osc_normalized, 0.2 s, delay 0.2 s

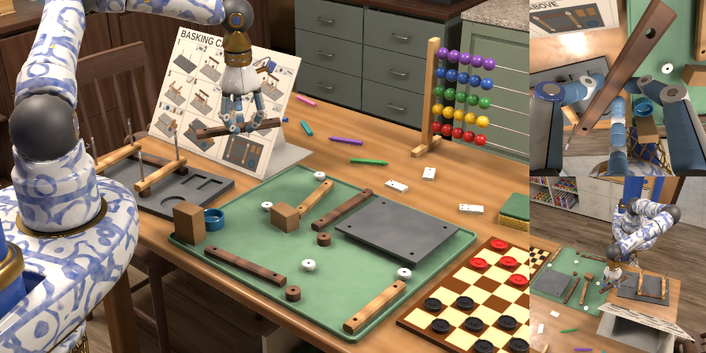R 520 -136 163, 1 1 -100, -82 -58 -2, 23, tips 0 -25 146, 14 9 145, -14 9 146. Base. Camera -786 -801 840, 79 37 -48, 41 -91 -4

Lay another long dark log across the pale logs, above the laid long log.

[-0.003, 0.231, 0.000, 0.003, -0.006, -0.235, 0.90, 0.000, 0.000, 0.000, 0.000, 0.000, 0.000, 0.000, 0.000, 0.000, 0.000, 0.000, 0.000]
